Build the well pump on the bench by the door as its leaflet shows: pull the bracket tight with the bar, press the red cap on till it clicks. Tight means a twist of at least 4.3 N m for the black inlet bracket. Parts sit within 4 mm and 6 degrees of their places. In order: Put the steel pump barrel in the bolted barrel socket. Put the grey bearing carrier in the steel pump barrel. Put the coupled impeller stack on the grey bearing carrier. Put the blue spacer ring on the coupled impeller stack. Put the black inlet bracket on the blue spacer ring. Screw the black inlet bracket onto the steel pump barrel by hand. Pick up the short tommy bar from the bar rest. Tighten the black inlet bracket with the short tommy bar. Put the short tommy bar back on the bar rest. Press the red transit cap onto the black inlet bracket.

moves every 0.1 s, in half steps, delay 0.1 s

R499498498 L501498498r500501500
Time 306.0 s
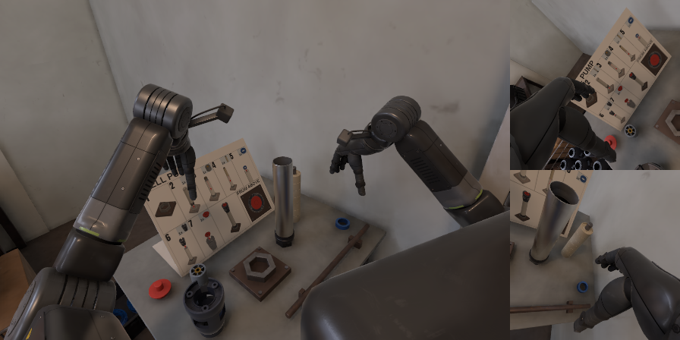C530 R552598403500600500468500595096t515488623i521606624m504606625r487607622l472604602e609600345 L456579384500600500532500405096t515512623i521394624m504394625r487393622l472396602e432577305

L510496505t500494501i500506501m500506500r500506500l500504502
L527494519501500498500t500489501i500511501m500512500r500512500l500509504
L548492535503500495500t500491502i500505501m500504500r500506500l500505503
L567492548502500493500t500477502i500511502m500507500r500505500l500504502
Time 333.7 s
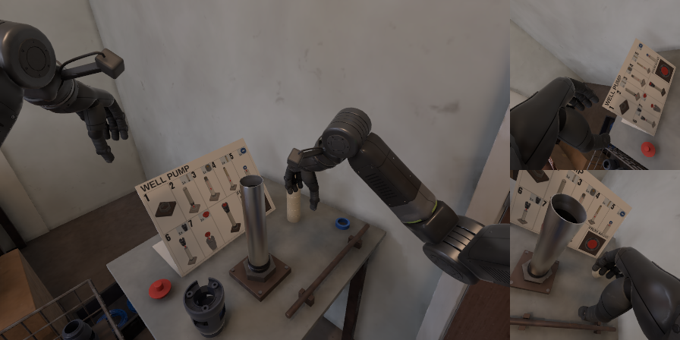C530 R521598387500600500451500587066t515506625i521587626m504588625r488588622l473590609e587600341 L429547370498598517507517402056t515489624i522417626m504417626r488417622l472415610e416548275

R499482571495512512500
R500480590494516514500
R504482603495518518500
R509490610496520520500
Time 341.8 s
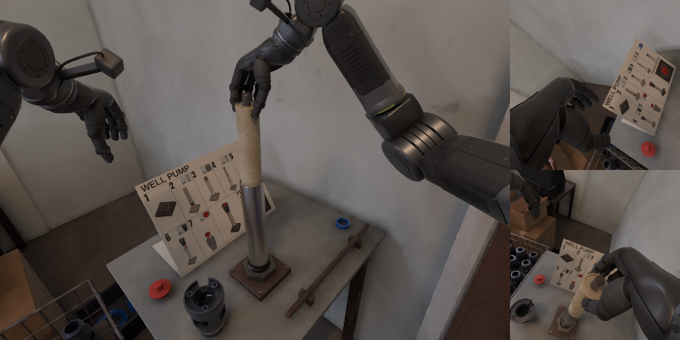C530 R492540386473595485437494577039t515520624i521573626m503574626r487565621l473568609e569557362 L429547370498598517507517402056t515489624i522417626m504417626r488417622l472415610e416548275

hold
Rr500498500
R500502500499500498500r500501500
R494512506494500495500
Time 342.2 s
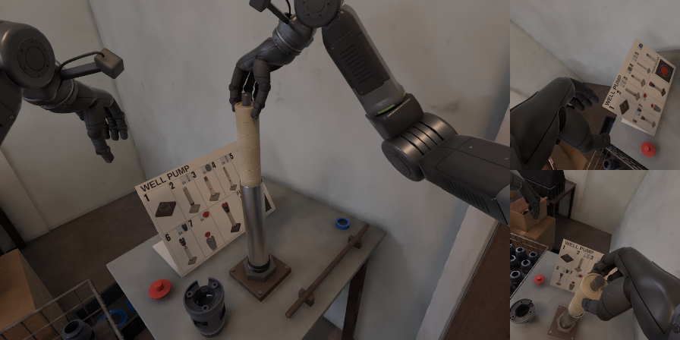C530 R492540386473595485437494577039t515520624i521573626m505574626r487564622l473568609e569557362 L429547370498598517507517402056t515489624i522417626m504417626r488417622l472415610e416548275

R492526509494500495500
R494542506m500481493r501497499
R499560502
R502572499500500500500
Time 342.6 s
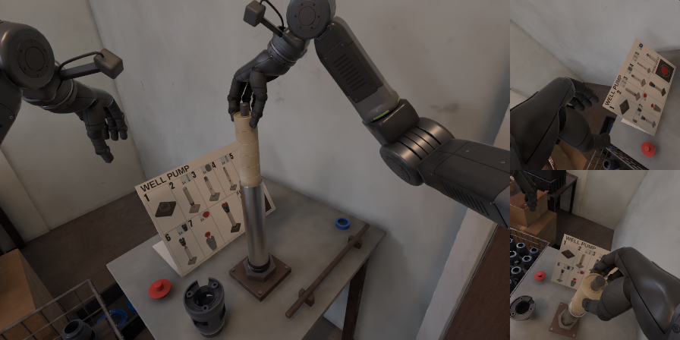C530 R490547387475595482437498577039t514520624i521573626m504574626r488565621l473568609e568559361 L429547370498598517507517402056t515489624i522417626m504417626r488417622l472415610e416548275

R504578499
R501580498
R501580498
R501580498
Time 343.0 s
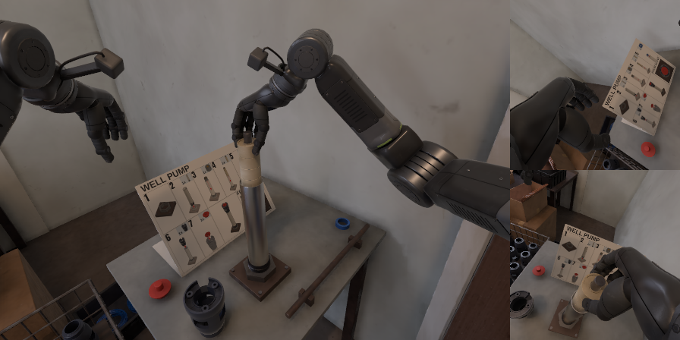C530 R491563387476595482437498577039t514520624i521573626m504574626r488565621l473568609e572569359 L429547370498598517507517402056t515489624i522417626m504417626r488417622l472415610e416548275

R501574498
R501562498
R501540498
hold
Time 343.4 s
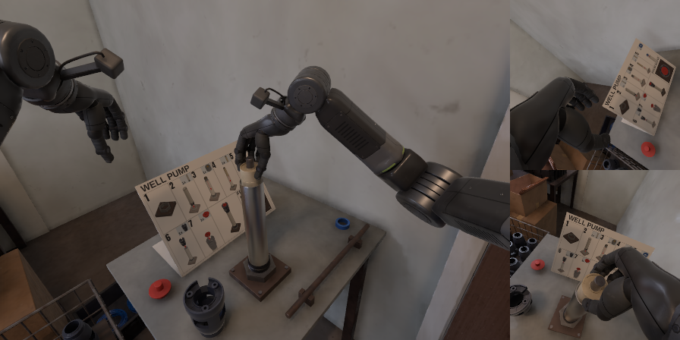C530 R491577387476595482437498577039t514520624i521573626m504574626r488565621l473568609e577579356 L429547370498598517507517402056t515489624i522417626m504417626r488417622l472415610e416548275

Rt504542484
R501496498
hold
R501498498t502533490i499480495m501486495r500498500
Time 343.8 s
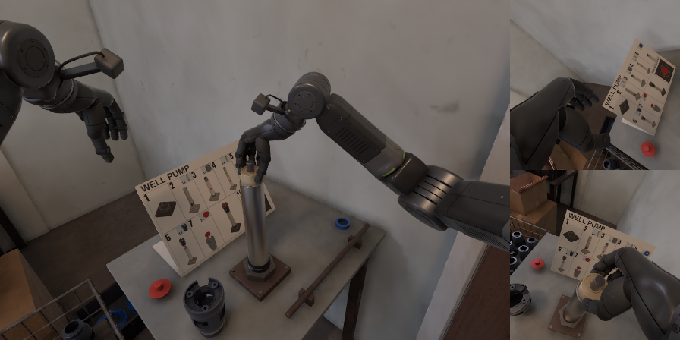C530 R491579387475595482437498577039t515520624i521573626m504574626r488565621l473568609e578580355 L429547370498598517507517402056t515489624i522417626m504417626r488417622l472415610e416548275

R501496498t500512498i500493499m500495499r500499500
Rt500499500i500501500m500501500r500501500l500501500
Rt500499500i500501500m500501500r500502500l500502500
Rt500499500i500502500m500502500r500503500l500503500
Rt500499500i500502500m500502500r500503500l500503500
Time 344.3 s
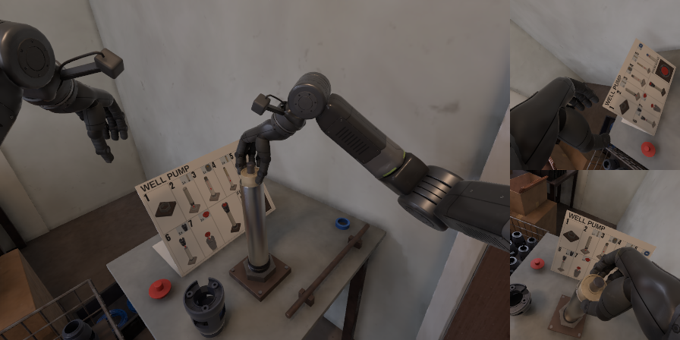C530 R491579387475595482437498577044t515517625i521575626m504576626r487566622l473569609e578580355 L429547370498598517507517402056t515489624i522417626m504417626r488417622l472415610e416548275

Rt500495500i500505500m500505500r500508500l500508500
Rt500491500i500510500m500509500r500516500l501512500
R500494500t500490499i500511499m500510499r500517500l500516500
R499472502t500494499i500506499m500506499
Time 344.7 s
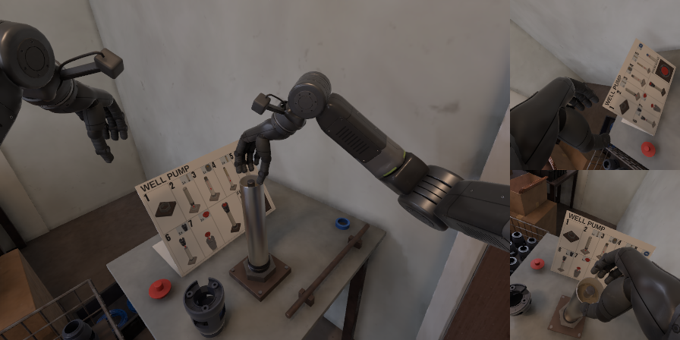C530 R491579387475595482437498577057t515511625i521582626m504583626r487579622l473580609e578580355 L429547370498598517507517402056t515489624i522417626m504417626r488417622l472415610e416548275

R497452511500502500500t500498500i500502500
R489460545499508498500m500499500
R480486579499514496500m500499500
R486516598500520494500
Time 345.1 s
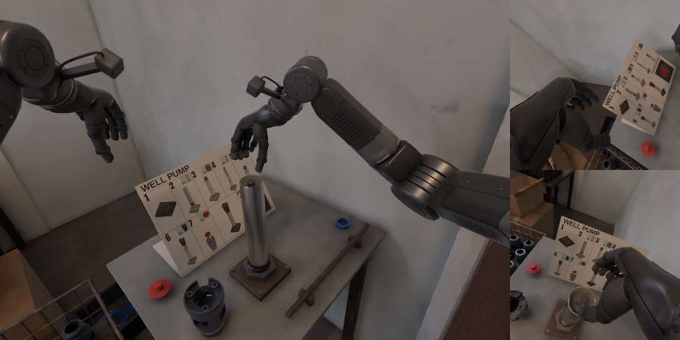C530 R489572393476595483439499580065t515507624i521586626m504587625r487587622l472588609e574575357 L429547369498598517507517402056t515489624i522417626m504417626r488417622l472415610e416548275

R503536597500524494500
R532552584502528493500
R556562573502532493500
R573568561502534493500
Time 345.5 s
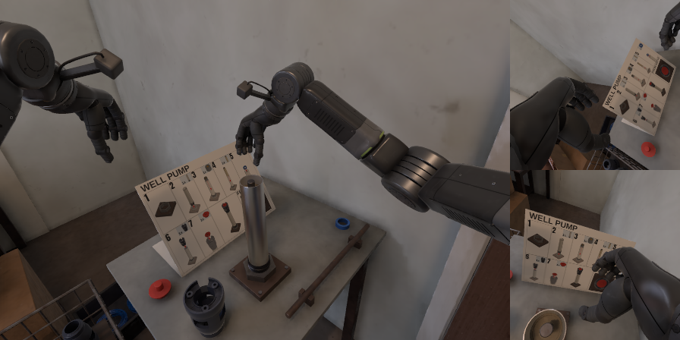C530 R491580411478596486453502588064t515507624i521586626m504586625r487587622l472588609e570571358 L429547370498598517507517402056t515489624i522417626m504417626r488417622l472415610e416548275

R576568556501534491500
R575568554501534491500
R573568555501534491500e530512495
R573568555501534491500
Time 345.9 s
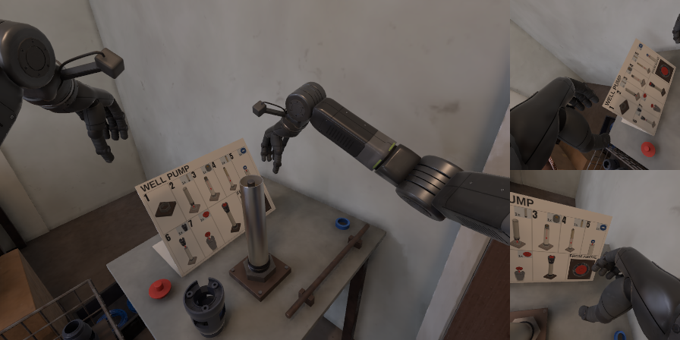C530 R506594423480598491475504597064t515507624i521586626m504586625r487587622l472588609e577576357 L429547370498598517507517402056t515489624i522417626m504417626r488417622l472415610e416548275

R575566554501534491500
R573568553500534492500
R575568552499534490500
R575568548501534489500
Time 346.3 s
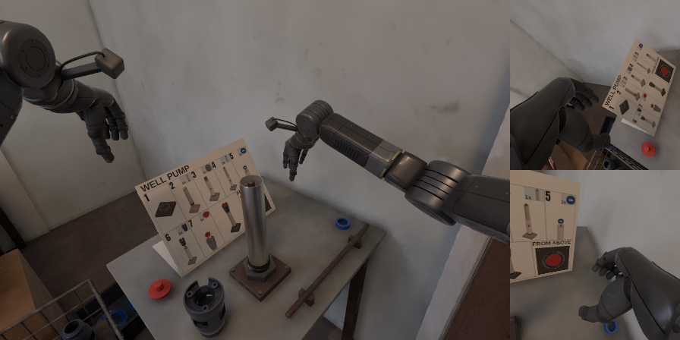C530 R520608435484599495498505600064t515507624i521586626m504586625r487587622l472588609e581578356 L429547370498598517507517402056t515489624i522417626m504417626r488417622l472415610e416548275

R576570537501534491500
R578572524501536491500
R583574512501536491500
R585574497501536489500
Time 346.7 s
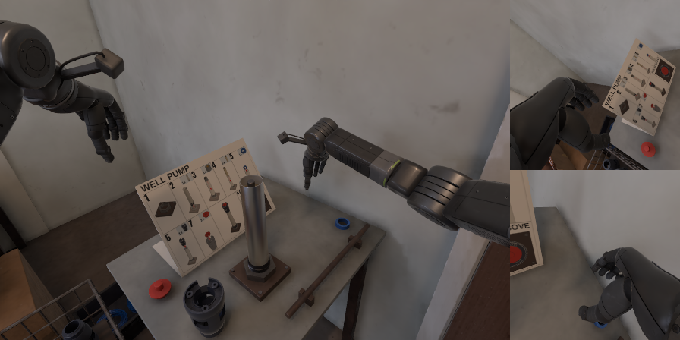C530 R536622442490599498522505597064t515507624i521586626m504586625r487587622l472588609e582581355 L429547370498598517507517402056t515489624i522417626m504417626r488417622l472415610e416548275

R583576483501536489500
R580574469501534491500
R576574462501532491500e539532478
R574574463500530492500
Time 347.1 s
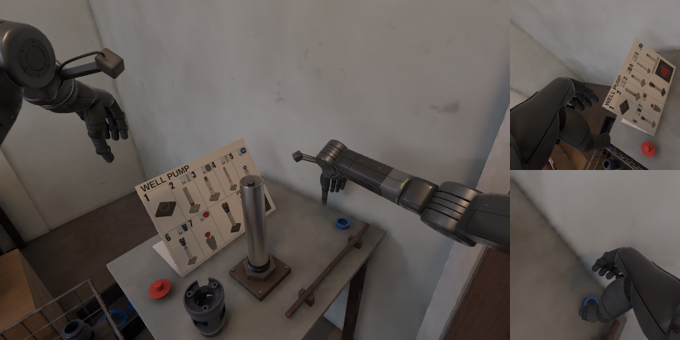C530 R553638439496600500545502589064t515507624i521586626m504586625r487587622l472588609e587587351 L429547370498598517507517402056t515489624i522417626m504417626r488417622l472415610e416548275

R561572467500526492500
R541564477499516496500
R517550488499508498500
R505528494
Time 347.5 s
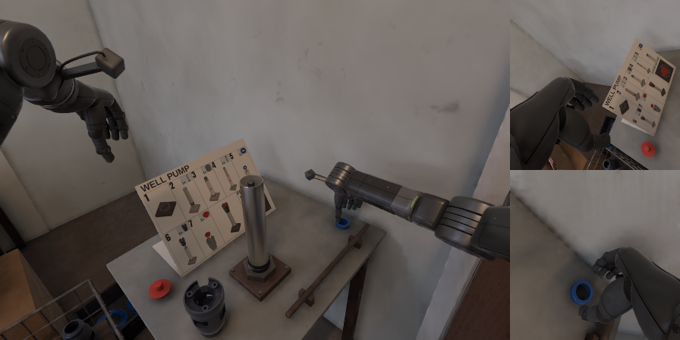C530 R563652433500600500558500582064t515507624i521586626m504586625r487587622l472588609e593592346 L429547370498598517507517402056t515489624i522417626m504417626r488417622l472415610e416548275

hold
R501498498
hold
hold
R500512500
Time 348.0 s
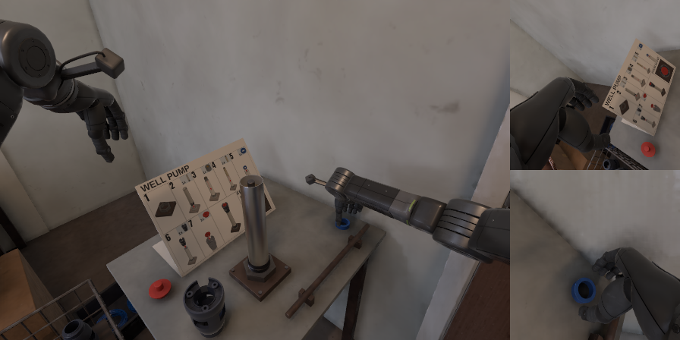C530 R564654433500600500558500581064t515507624i521586626m504586625r487587622l472588609e592593346 L429547370498598517507517402056t515489624i522417626m504417626r488417622l472415610e416548275

R500526500
R500532500
R499526498
R499514498
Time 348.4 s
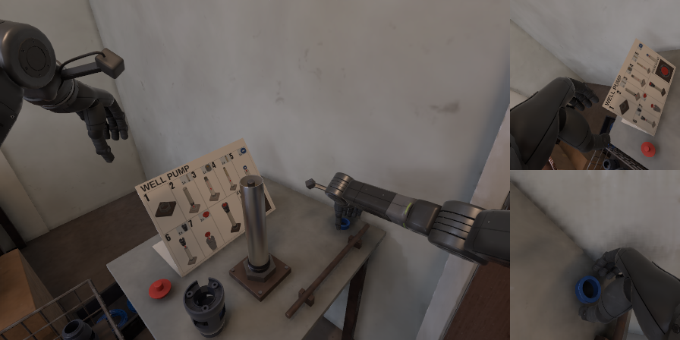C530 R564660433500600500558500581064t515507624i521586626m504586625r487587622l472588609e589594346 L429547370498598517507517402056t515489624i522417626m504417626r488417622l472415610e416548275

hold
hold
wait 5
R499496498t500506500i500495500m500494500r500494500l500494500
Rt500511500i500490500m500489500r500489500l500489500
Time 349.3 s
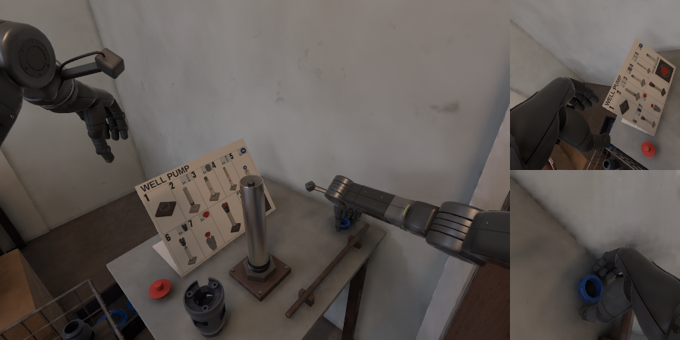C530 R564661433500600500558500581064t515507624i521586626m504586625r487586622l473588609e588594345 L429547370498598517507517402056t515489624i522417626m504417626r488417622l472415610e416548275

Rt500512500i500489500m500488500r500488500l500489500
Rt500511500i500488500m500488500r500488500l500489500
Rt500510500i500487500m500488500r500488500l500489500
Rt501507499i500496499m500499499r500497500l500497500
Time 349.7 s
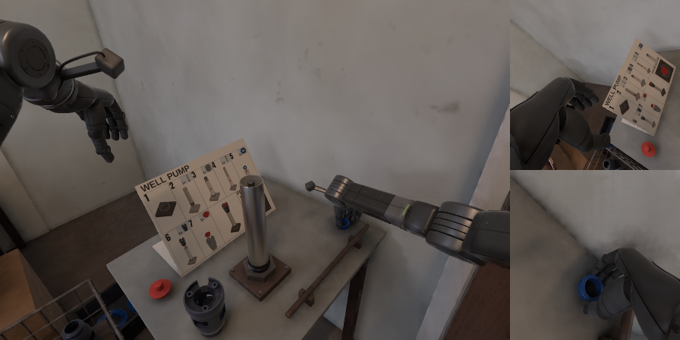C530 R564661433500600500558500581042t515517625i521574626m504574626r487571622l472573610e588594345 L429547370498598517507517402056t515489624i522417626m504417626r488417622l472415610e416548275

Rt502526494i499490497m501497498
Rt504542485i499482494m501493496
R499486498t504543483i499477493m501489496
R499466498t505542483i499471492m500483495r500499500l500499500
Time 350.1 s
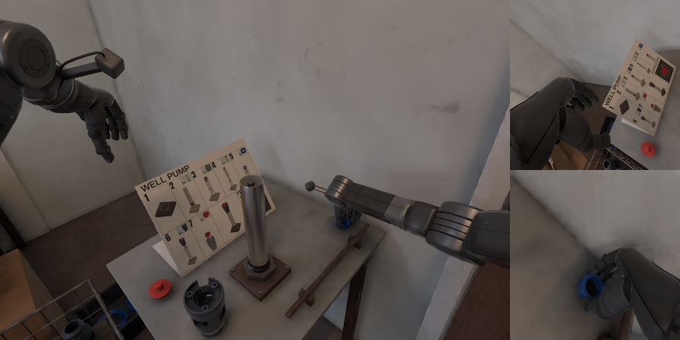C530 R564661433500600500558500581039t515522624i522576626m504576626r487570622l472572609e588594346 L429547370498598517507517402056t515489624i522417626m504417626r488417622l472415610e416548275

R491440499500498500500t505540484m500481495r500496500l500496500
R477418499500494500500i498470491
R454408501500486500500t505541483m501483495
R432412504500478500500
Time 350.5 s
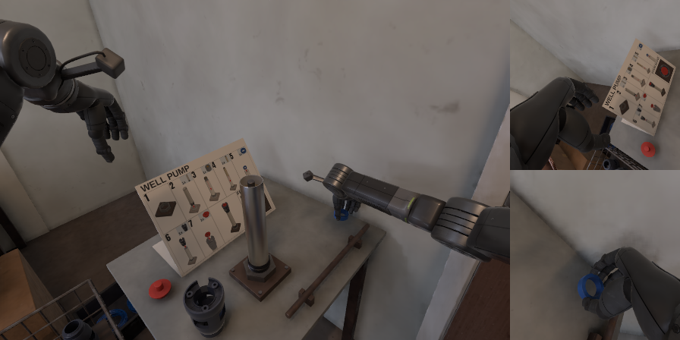C530 R559646434500600500555500584039t515521624i521576626m503575626r487566622l472568609e591592347 L430547370498598517507517402056t515489624i522417626m504417626r488417622l472415610e416548275

R420418504500474500500e475472522
R411420504500474500500e467470523
R413422504500474500500
R413420502500472500500
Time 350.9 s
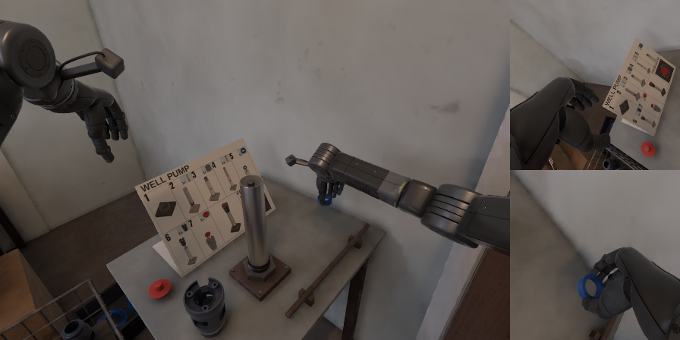C530 R543631435500600500539500592039t515521624i521576626m503575626r487566622l472568609e585586351 L429547370498598517507517402056t515489624i522417626m504417626r488417622l472415610e416548275

R416418500500472500500
R418418498500472500500
R425416494500472500500
R430408484500468500500
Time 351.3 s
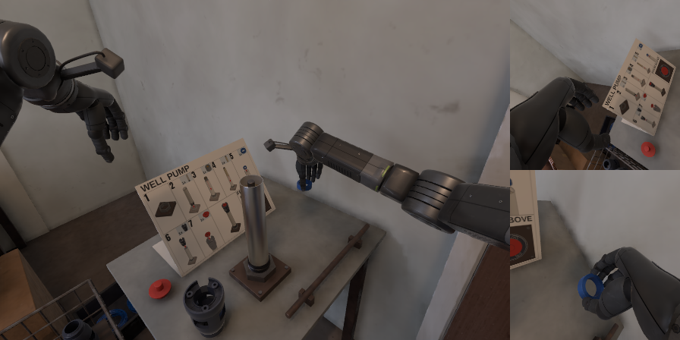C530 R528618435500600500523500597039t515521624i521576626m503575626r487566622l472568609e579582354 L429547370498598517507517402056t515489624i522417626m504417626r488417622l472415610e416548275

R440402474501466502500
R450400465501466502500e496466514
R457402455500464500500
R460406445500462500500
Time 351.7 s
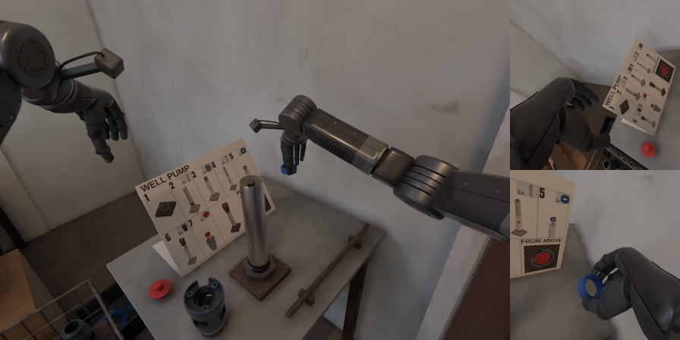C530 R516599430500600500500500600039t515521624i521576626m503575626r487566622l472568609e575575357 L429547370498598517507517402056t515489624i522417626m504417626r488417622l472415610e416548275

R459416433498462501500
R454426424498462501500
R449440415498460501500
R447450408500460500500
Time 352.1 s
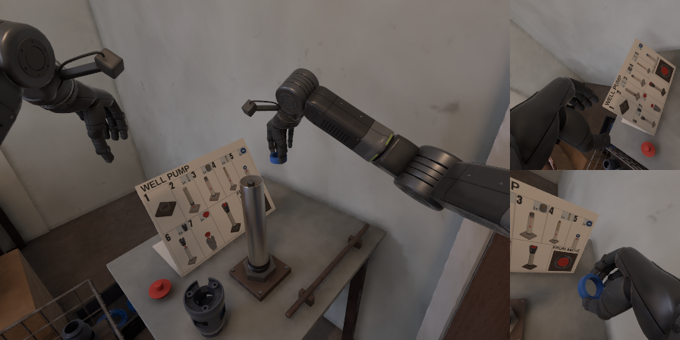C530 R508583417500600500474500597039t515521624i521576626m503575626r487566622l472568609e576571358 L429547370498598517507517402056t515489624i522417626m504417626r488417622l472415610e416548275

R447458403500462500500
R447462403498464501500e481496500
R448466405498464501500e477492501
R452472412498466501500
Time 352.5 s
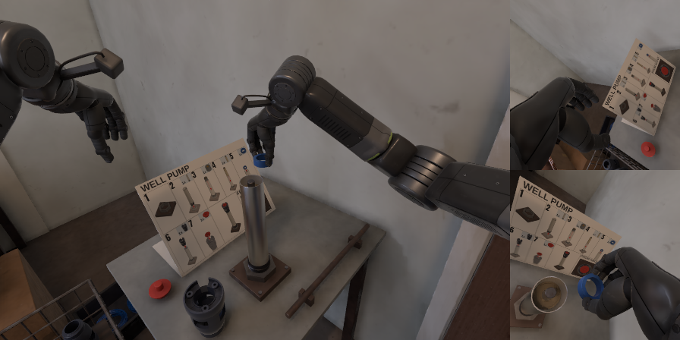C530 R497575399500600500450500587039t515521624i521576626m503575626r487566622l472568609e573571358 L429547370498598517507517402056t515489624i522417626m504417626r488417622l472415610e416548275

R462490430500474500500
R476514457500484500500t503541483m501483494
R490526480
R500516494498498501500
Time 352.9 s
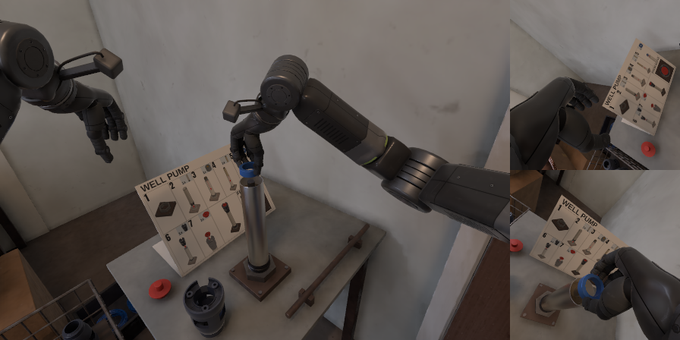C530 R490575387500600501437500578039t515521624i521576626m503575626r487566622l472568609e569572358 L429547369498598517507517402056t515489624i522417626m504417626r488417622l472415610e416548275

hold
R502498499
hold
hold
hold
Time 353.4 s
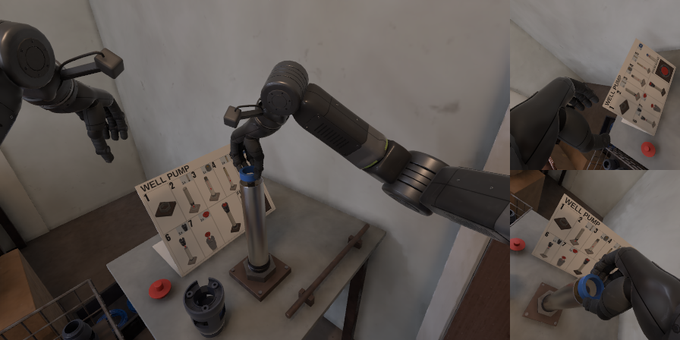C530 R490577387500600500437500578039t514521624i521575626m503575626r487566622l472568609e570573357 L429547370498598517507517402056t515489624i522417626m504417626r488417622l472415610e416548275

hold
R504498499
hold
hold
R501498498
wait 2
R501500498502500499500
R503504497502500501500
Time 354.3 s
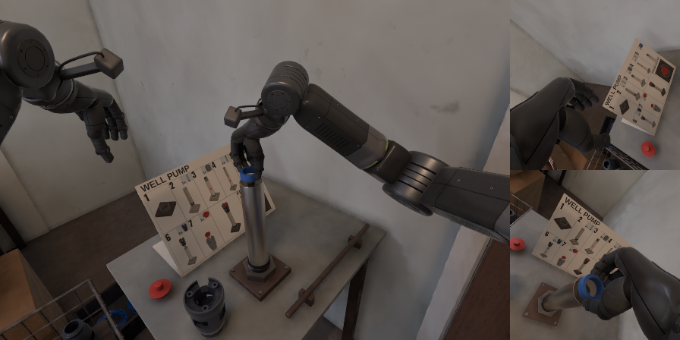C530 R490577387500600500437500578039t514521624i521575626m503575626r487566622l472568609e570573357 L429547370498598517507517402056t515489624i522417626m504417626r488417622l472415610e416548275

R503508497
R504508499
R502508499
R501510498
